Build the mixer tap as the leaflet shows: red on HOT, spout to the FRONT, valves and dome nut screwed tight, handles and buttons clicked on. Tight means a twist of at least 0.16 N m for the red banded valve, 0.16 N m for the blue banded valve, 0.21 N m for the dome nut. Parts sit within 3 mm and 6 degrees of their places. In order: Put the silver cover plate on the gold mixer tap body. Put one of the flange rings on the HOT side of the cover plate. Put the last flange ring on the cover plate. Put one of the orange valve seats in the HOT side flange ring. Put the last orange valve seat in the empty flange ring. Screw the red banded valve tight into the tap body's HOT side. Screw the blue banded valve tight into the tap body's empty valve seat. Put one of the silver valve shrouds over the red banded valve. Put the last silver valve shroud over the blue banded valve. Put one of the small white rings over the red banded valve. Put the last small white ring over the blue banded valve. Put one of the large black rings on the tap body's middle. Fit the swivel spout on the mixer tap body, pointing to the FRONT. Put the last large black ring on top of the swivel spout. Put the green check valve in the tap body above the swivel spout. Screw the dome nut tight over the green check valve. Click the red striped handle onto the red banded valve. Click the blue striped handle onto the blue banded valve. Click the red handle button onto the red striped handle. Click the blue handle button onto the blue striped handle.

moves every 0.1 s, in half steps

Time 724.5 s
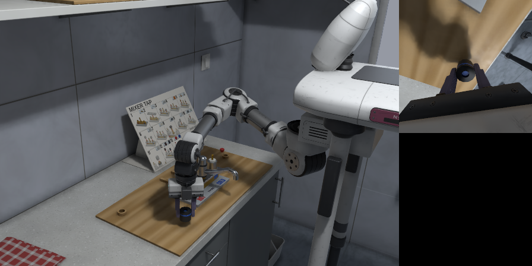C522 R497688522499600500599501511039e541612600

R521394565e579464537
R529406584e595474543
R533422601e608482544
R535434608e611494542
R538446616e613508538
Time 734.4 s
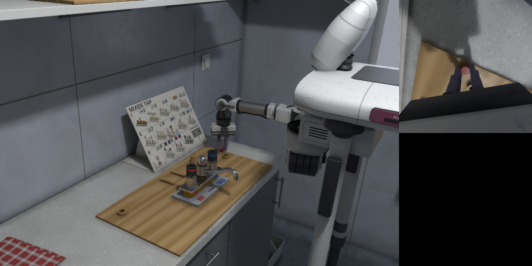C522 R538695668500600500599500511021e613635617

R489426464501500502500
R479418435499500503500e516468495
R470422414499500503500
R466432400498500504500
R463442393498500504500
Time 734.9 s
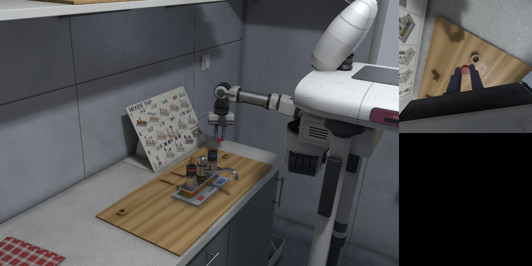C522 R532676652498600501599502511021e616627616

R462448388497500507500
R460454385
R460456385498500504500
R459460383498500504500
R459464383497500507500e473484503
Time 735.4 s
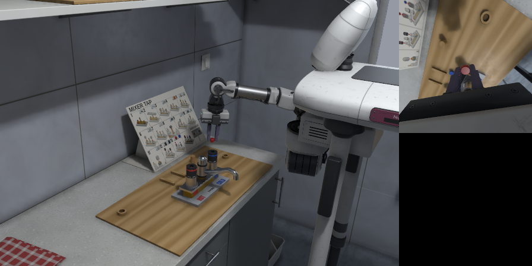C522 R522664623493600500599507511021e614620615

R458468382497500507500e467486505
R458472382499500506500
R457476380499500506500
R457480380499500506500
R457484380499500506500
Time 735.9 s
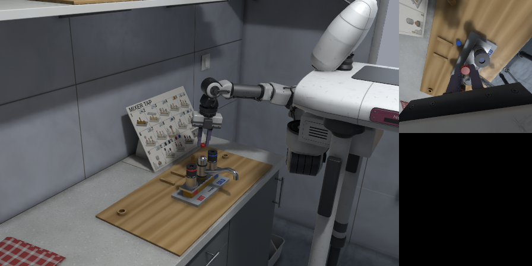C522 R511657593488599500599512511021e604614616

R458490382497500507500
R462502391e430486498
R466514405498498504500
R476522434
R487524466499500503500
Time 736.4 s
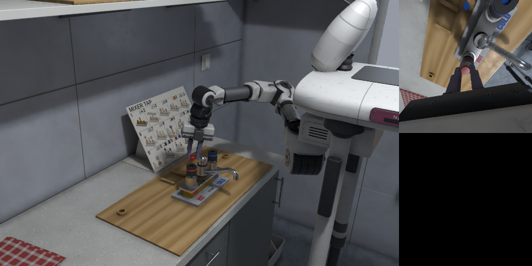C522 R502658567485599498598515511021e587609615

R497516488
R499508496
hold
hold
hold
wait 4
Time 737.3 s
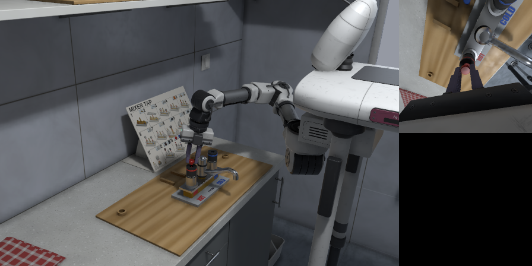C522 R501660566484599498598516511021e586610615

R500506500
R500510500
R501510502
R503508501
R504506499
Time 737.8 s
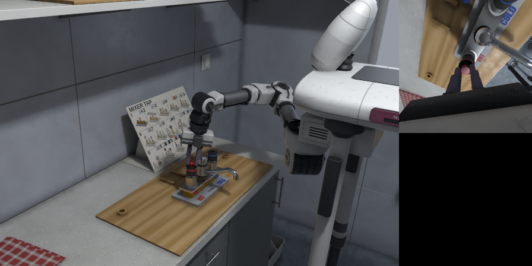C522 R502662566484599498598516511021e586610616

R504504499
R504502502501500497500
R503502501502500492500
R498504501503500479500
R496504501503500472500
